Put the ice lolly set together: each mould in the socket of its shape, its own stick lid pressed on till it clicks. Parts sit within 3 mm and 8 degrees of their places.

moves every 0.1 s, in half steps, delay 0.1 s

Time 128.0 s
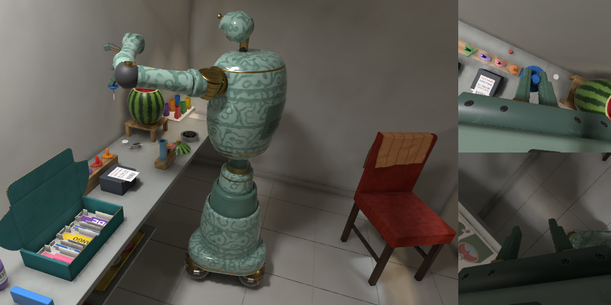C530 R528698721540586533564500423048e571630726 L378619596449586504508500600013e418584523

B515474473
B518468467
B521464462
B524460458
B526456454
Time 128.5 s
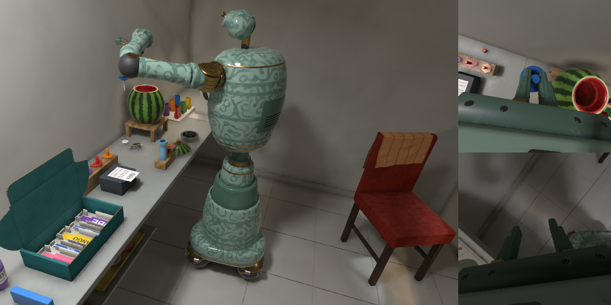C530 R543698737543586529556500417048e586630738 L381619628450586509518500598013e412584552

B527453451
B527452450
B527452450
B527453451
B526454452
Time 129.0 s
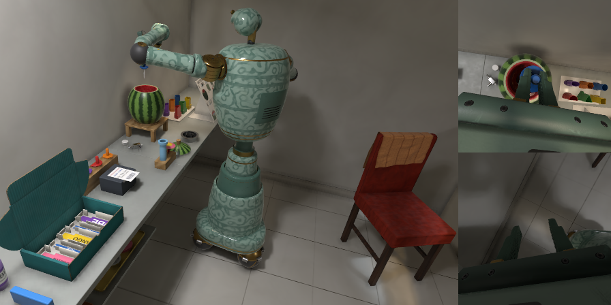C530 R575699764547586519538500408048e615630754 L395619689452586519537500593013e410584603

B525457455
B523461459
B521465463
B518470468
B514476474
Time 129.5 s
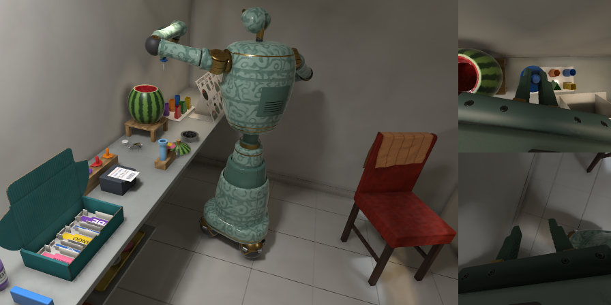C530 R603699780550586512523500403048e642630764 L414619734456586526551500586013e416584648

B511482481
B507489489
B503495496
hold
hold
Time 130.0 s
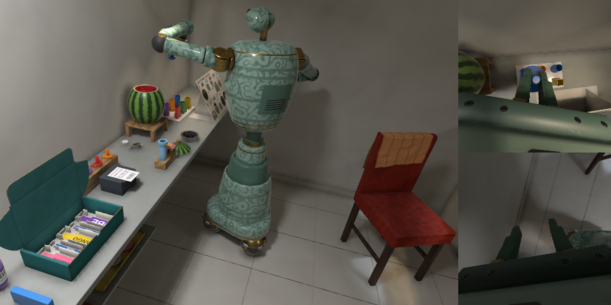C530 R613699784550586509518500402048e653630767 L421619748457586528555500583013e420584665

hold
hold
L505520514500504500500
L508542529500508500500
L510566545500514500500
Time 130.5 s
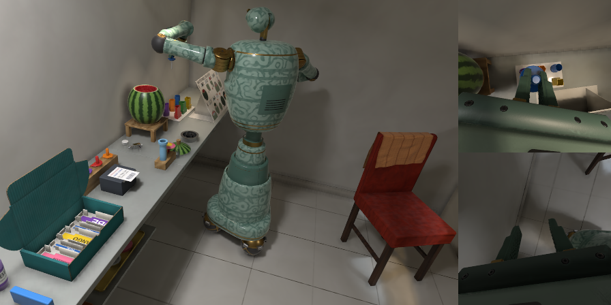C530 R613699784550586509518500402048e653630767 L422622749458586529557500582013e420584665

L513582557500518500500
L517590562501518502500
L517592562503518500500
L517592562503520500500
L517592562501520502500
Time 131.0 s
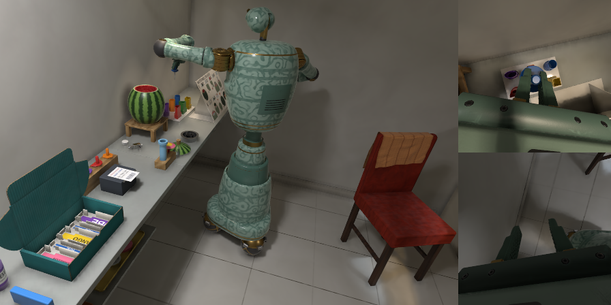C530 R613699784550586509518500402048e653630767 L425644765463586535569500573013e420592676

L518592563500520500500e515536556
L518592563502520499500
L518588561503518500500
L516582554503518500500
L511564544501514502500
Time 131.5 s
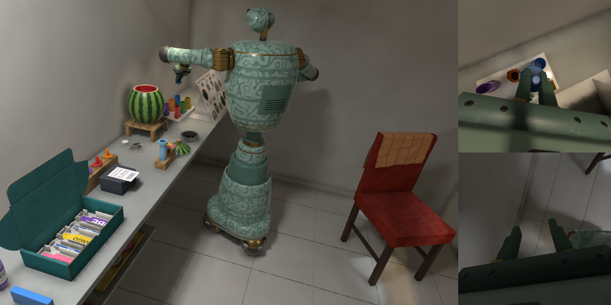C530 R613699784550586509518500402048e653630767 L430669781469586541580500560013e424603691

L508544529501510502500
L505520514
L502504503
L500498500
hold
hold
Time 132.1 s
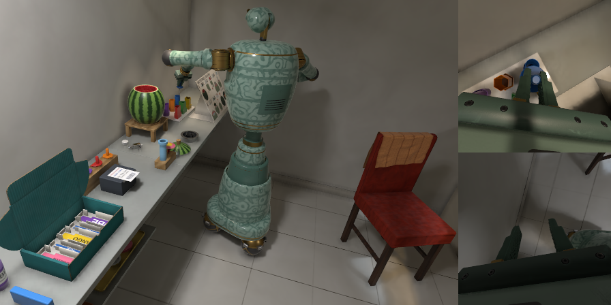C530 R613699784550586509518500402048e653630767 L431677787471585543583500555013e428609696

hold
L487504519500500497500
L474512536
L477534533
L485550520
L494556509
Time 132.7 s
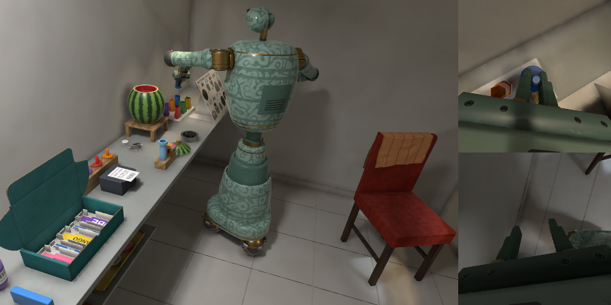C530 R613699784550586509518500402048e653630767 L427681793472586543583499555013e430611701

L500554503
L500544500
L502534499
L500528497
L500532497
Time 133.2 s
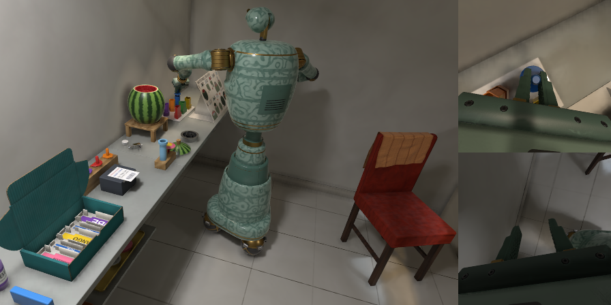C530 R613699784550586509518500402048e653630767 L426694794472586543583499555013e434618704

L500532500
L500542497
L500542497496502498500
L502538496
L502520496
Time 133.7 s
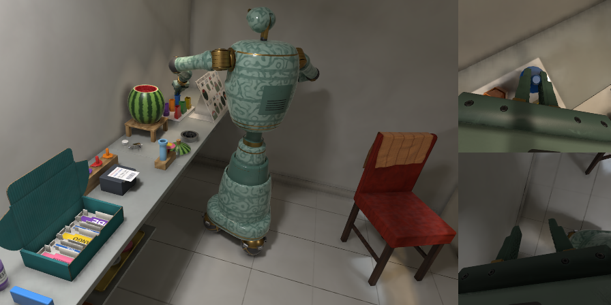C530 R613698783550586510518500402048e653630767 L426696794471584545583499555014e435620704

L502498496
L500480497495500496500e493478500
L502464499
L502468499
L502488499
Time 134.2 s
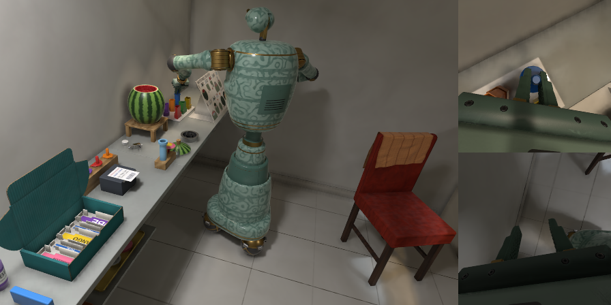C530 R613699784550586509518500402048e653630767 L426693794473586543584499555013e433617704

hold
hold
hold
L500510497
L500522497
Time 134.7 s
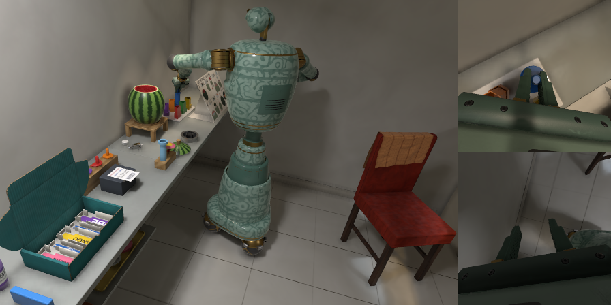C530 R613699784550586509518500402048e653630767 L426691794473586543584499555013e433616704

L502524499
L502520499500500500521
hold
hold
hold
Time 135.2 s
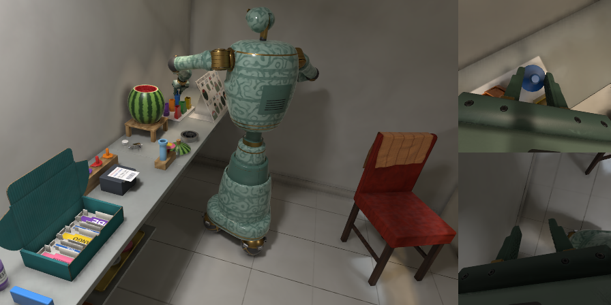C530 R613699784550586509518500402048e653630767 L426696794472586543584499555034e435619704

L500498500
L500480497
L503456493
L500430483500498500500
L495416469499496498500
L484418453499490498500
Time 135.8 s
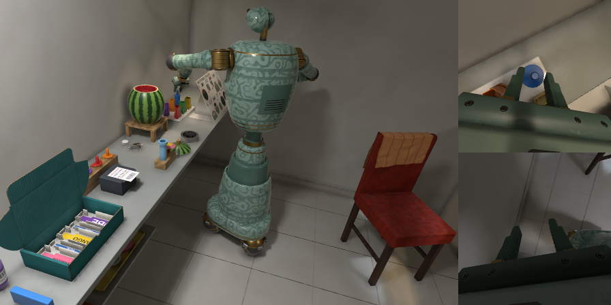C530 R613699784550586509518500402048e653630767 L426688792472586543583499555034e431615701

L472426436500486500500
L468430427500486500500
L466430424500484500500
L466432424499484498500
L467432425499484498500
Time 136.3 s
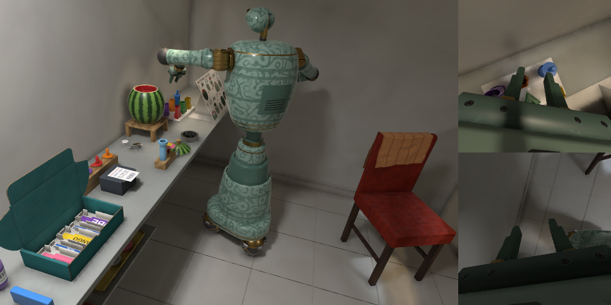C530 R613699784550586509518500402048e653630767 L420667776468586540577499564034e422604685

L465432427498484501500
L464432425498484501500
L466434428499484498500
L470440433499486498500
L478454447498488501500
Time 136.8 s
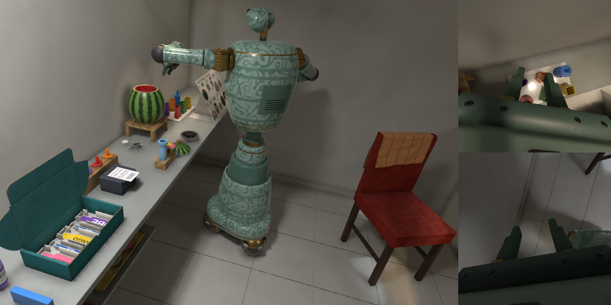C530 R613699784550586509518500402048e653630767 L411650756462586535567499574034e419597666

L485468464498492501500
L493484483
hold
hold
hold
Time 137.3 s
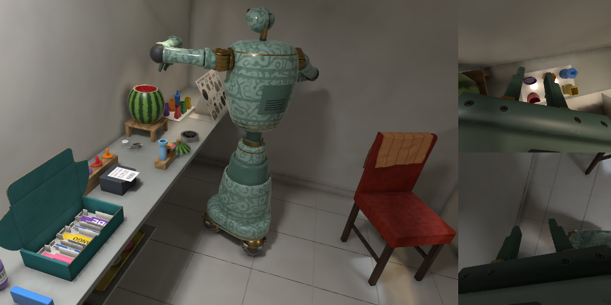C530 R613699784550586509518500402048e653630767 L408642748460586532562500578034e419595658

B497503504
B493507512
B488512521
B483517529
B478521536
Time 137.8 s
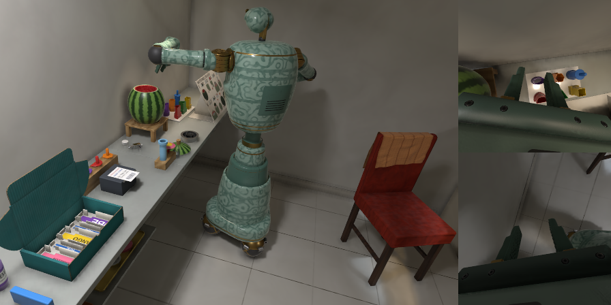C530 R606699782550586511523500403048e649630766 L403642737459586530559500581034e418595650

B474524542
B471527548
B468530553
B466532556
B464533558
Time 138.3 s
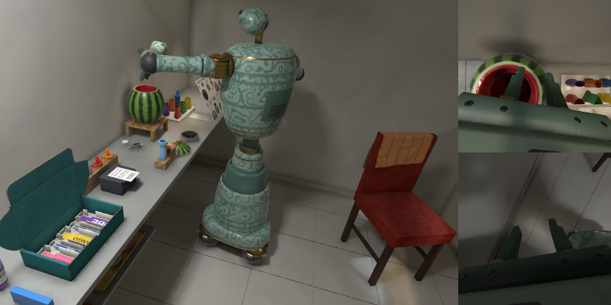C530 R584699770548586519537500407048e627630761 L390642695455586524546500589034e419595609

L500498497 B464534558
B464533558
B465532556
B467530553
B470528549
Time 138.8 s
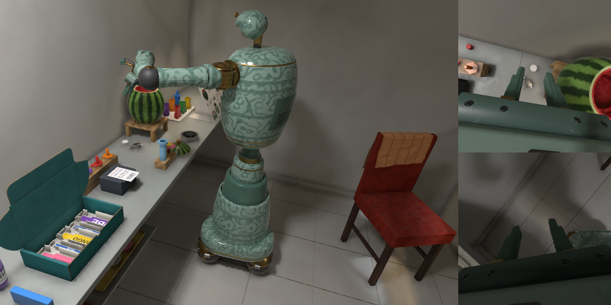C530 R555699746542586530558500419048e601630749 L383642627450586513524500597034e430595556

B474525544
B478521537
B482517530
B487513522
B492508513
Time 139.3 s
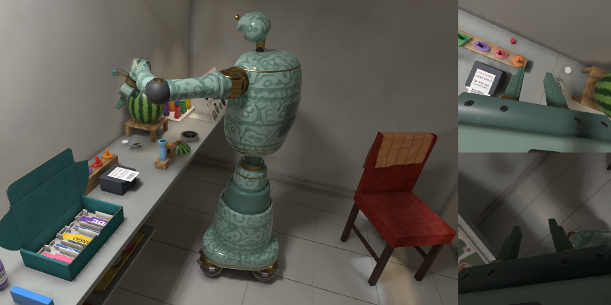C530 R540698728537586536569500428048e584630737 L387642586449586505510499600034e445595520

hold
hold
L500502500
L491514484500496500500
L481530467500492500500
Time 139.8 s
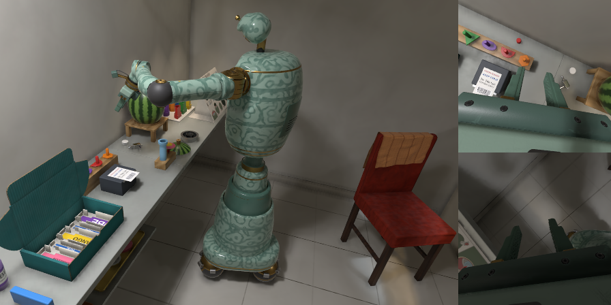C530 R539699727537586536570500429048e581630735 L387643582449586504508500600034e447595515

L471548452500490500500
L466564441500488500500
L463570433500486500500
L462570432500484503500
L462570432500484503500
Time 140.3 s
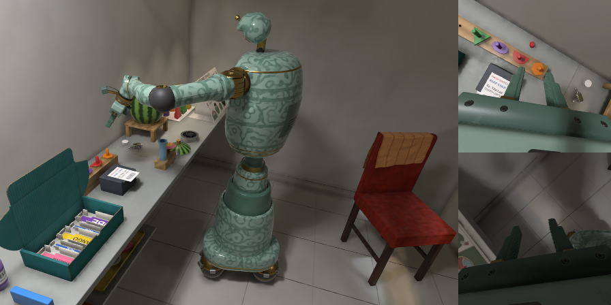C530 R538699727537586536570500429048e581630735 L379658568449586499497500600034e450599512

L462570432500484500500
L460570433500484500500
L460570433498486501500
L463568433498486501500
L466562441498486501500
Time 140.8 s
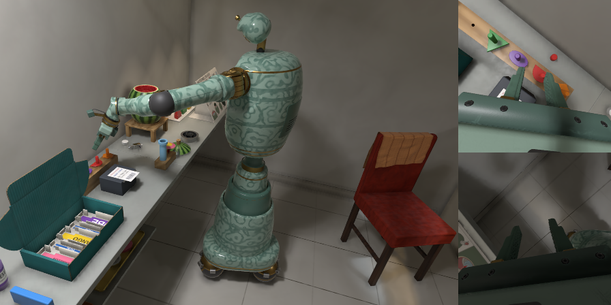C530 R538699727537586536570500429048e581630735 L368678550450586491483500598034e449604513

L473546455501490502500
L482530471501494502500
L491514484
L497504495
hold
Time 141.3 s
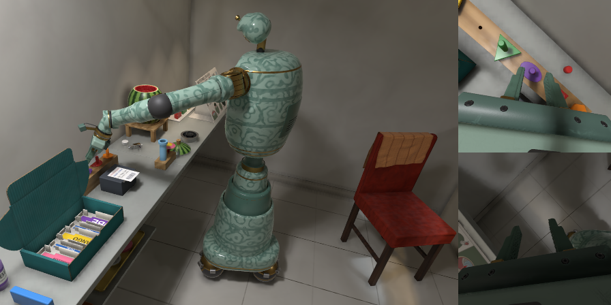C530 R538699727537586536570500429048e581630735 L363687541450586488476500597034e447608516

hold
hold
hold
L502498499
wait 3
L496516498e491500511
L492534496
L489542495
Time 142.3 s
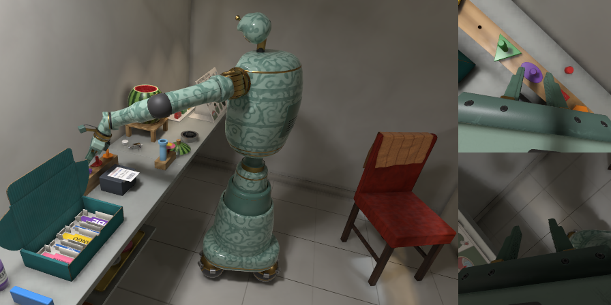C530 R539699727537586536570500429048e581630735 L362689540450586488476500597034e447608517

L489544495
L489540495
L492532496
L496516498
L500504500
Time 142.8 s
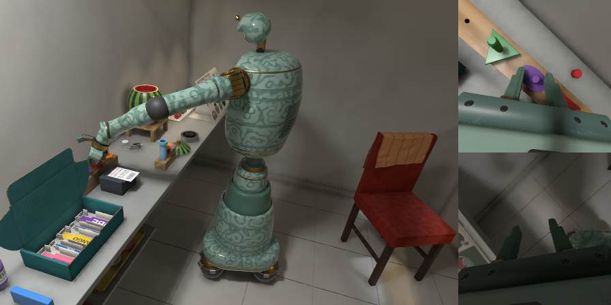C530 R538699727537586536570500429048e581630735 L359700539450586488476500597034e444613523

hold
L500498500500498500466
hold
hold
hold
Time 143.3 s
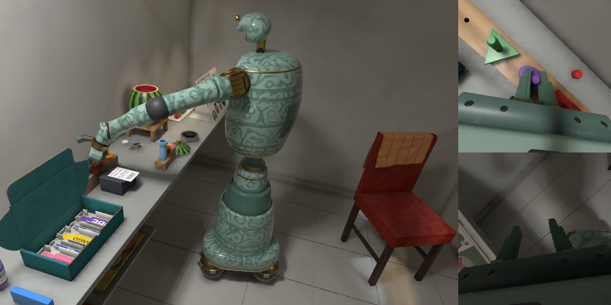C530 R538699727537586536570500429048e581630735 L359700539450586487475500597014e443614524

L502496499
L500478500
L500454500
L501434502
L503424500
L505416507
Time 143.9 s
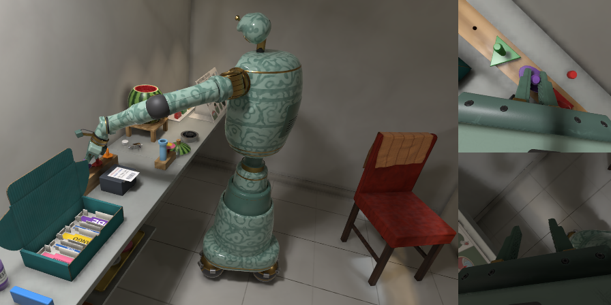C530 R538699727537586536570500429048e581630735 L359691539450586487475500597013e445610520

L504412517
L510412535500496500500
L517414552500494500500
L520414559500494500500
L521414561
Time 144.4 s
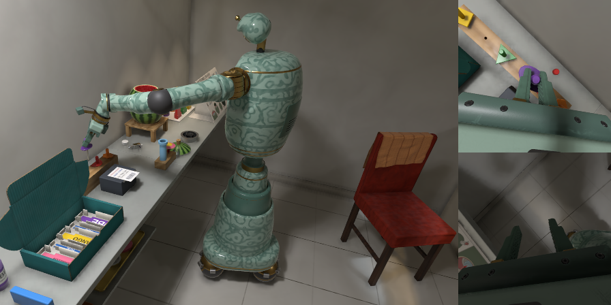C530 R538699727537586536570500429048e581630735 L362668546450586486473500596013e447602515

L521414564500496500500e487472516
L521416564499494498500
L521416564499494498500
L521416564502494499500
L521416561502494499500
